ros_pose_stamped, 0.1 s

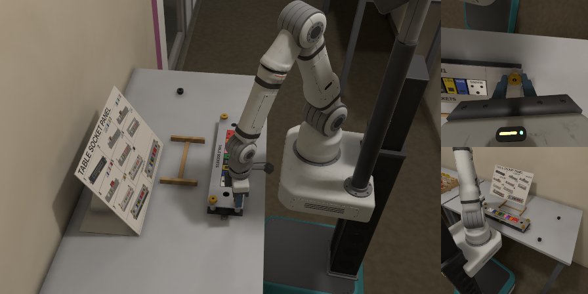R 293 257 63, 0 0 -100, -27 96 0, 30. Base. Camera 179 1176 1145, 14 -72 -68, -98 -20 1
pose: {position: {x: 0.2927, y: 0.2565, z: 0.0628}, orientation: {x: 0.136, y: -0.991, z: 0.001, w: 0.000}}
gripper: {position: 0.0302}
base: {forward: 0.0000, left: 0.0000, turn_left: 0.000}

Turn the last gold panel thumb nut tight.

pose: {position: {x: 0.2929, y: 0.2565, z: 0.0628}, orientation: {x: -0.138, y: -0.990, z: 0.001, w: 0.000}}
gripper: {position: 0.0217}
base: {forward: 0.0002, left: 0.0000, turn_left: 0.000}
